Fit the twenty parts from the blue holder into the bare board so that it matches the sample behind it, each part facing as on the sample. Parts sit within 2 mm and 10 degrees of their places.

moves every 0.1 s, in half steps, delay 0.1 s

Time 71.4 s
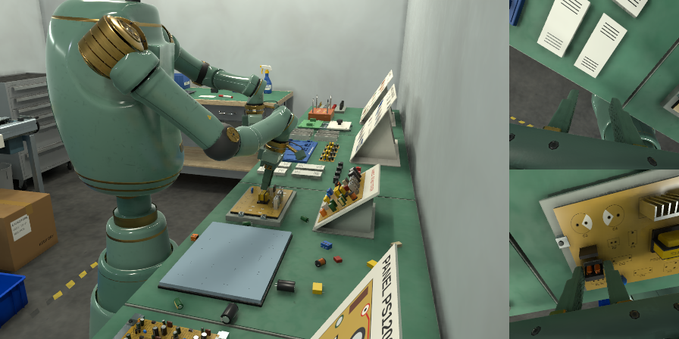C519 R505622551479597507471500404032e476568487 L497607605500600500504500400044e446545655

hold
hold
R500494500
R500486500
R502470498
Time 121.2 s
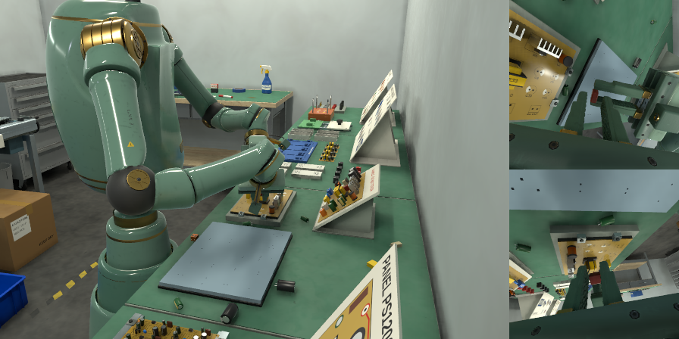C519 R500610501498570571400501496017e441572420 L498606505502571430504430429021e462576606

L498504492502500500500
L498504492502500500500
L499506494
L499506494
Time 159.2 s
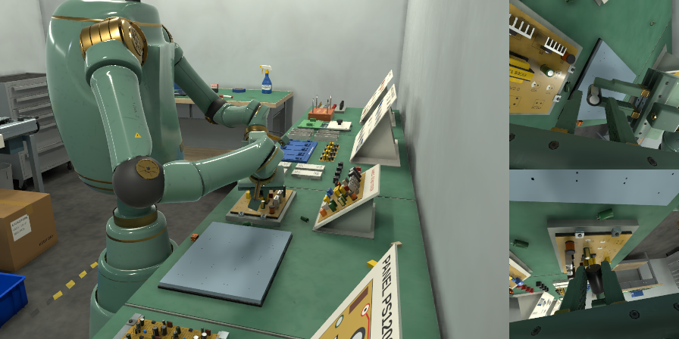C519 R499609503498570571400501496020e445567416 L498603507501571430506430429034e464573609

L498506492
L498506492
L498506492
L501506494
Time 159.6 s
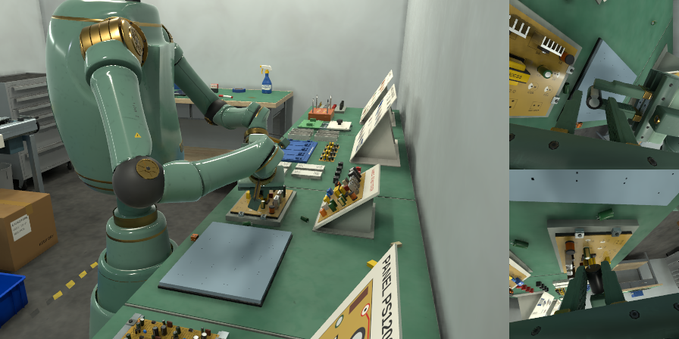C519 R499609503498570571400501496020e445567416 L498605505501571430506430429034e464574608

L501506494
L499506494
L499504496
hold
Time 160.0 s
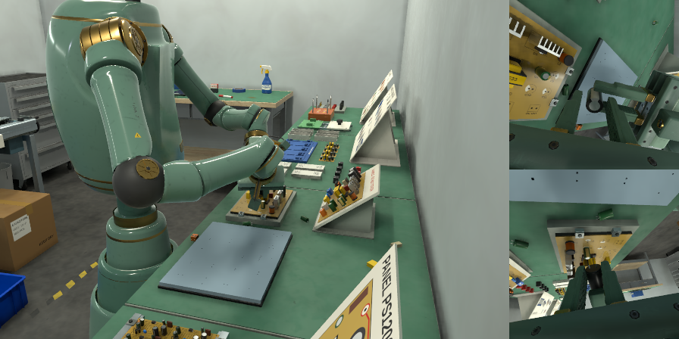C519 R499609503498570571400501496020e445567416 L498606504501571430506430429034e464574607

hold
hold
L498498500500500500481
hold
hold
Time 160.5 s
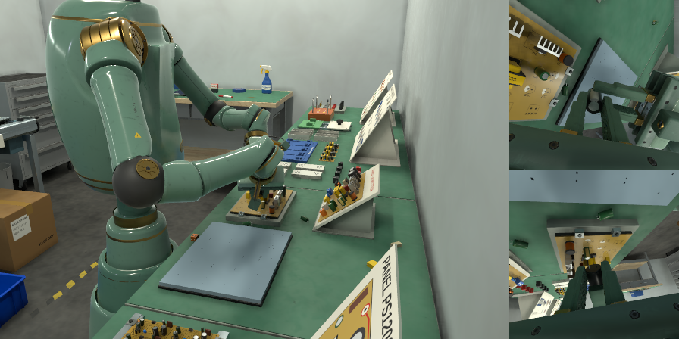C519 R499609503498570571400501496020e445567416 L498606504501571429506430429021e464574607

L500500500
L500500500500500500493
L500500500500500500504
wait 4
R498500500500500500514
R498500500500500500510
hold
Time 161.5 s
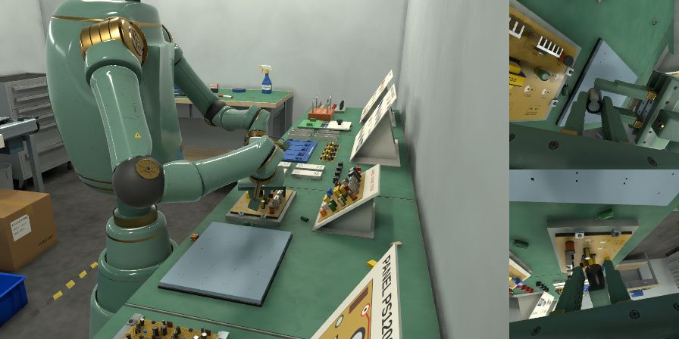C519 R499609503498570571400501496030e445567416 L498606504501571430506430429021e464574607

hold
R499496496 L498496502
R500494492 L499494504
R502490479495494495500 L503492512503506493500
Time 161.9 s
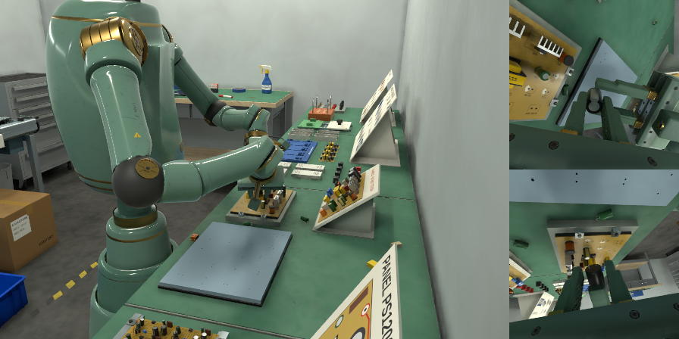C519 R499608502498570571400501496030e445566416 L498606505502571430506430429021e464574607

R503488458487484486500e500480482 L509492523511518483500
R505490429476470474500e502468471 L516496537520536469500
R507498407464456465500 L523500550527554455500
R509500390457444460500 L529504557532570450500
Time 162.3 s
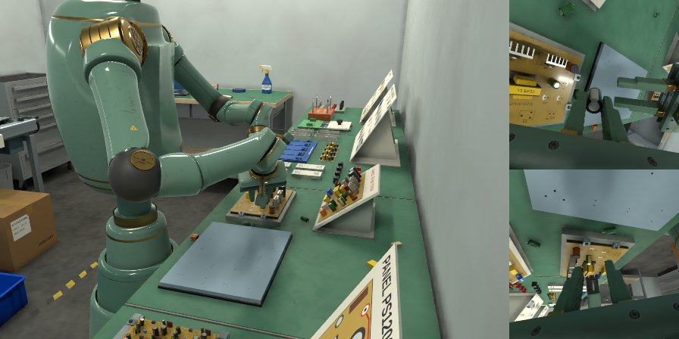C519 R500607489498581558404515475030e446560410 L501605512501579438474440424021e469569610

R511500381453434463500 L532504563536578449500
R511502379450430468500 L534504564539582453500
R510500377449428474500 L532502565540586457500e535456501
R510498383451430480500 L532502565539590463500e532460495
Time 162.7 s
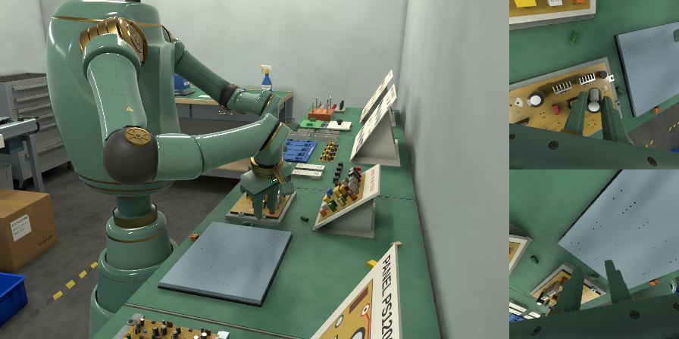C519 R503607464499596526433519428030e447550404 L508606525501592460419477447021e477559612

R508498396456436487500 L532502565538592469500
R508498421466452493500 L534502564538592476500
R504498450479470498500 L534504562537594482500
R501498477490486500500 L529512557534586487500
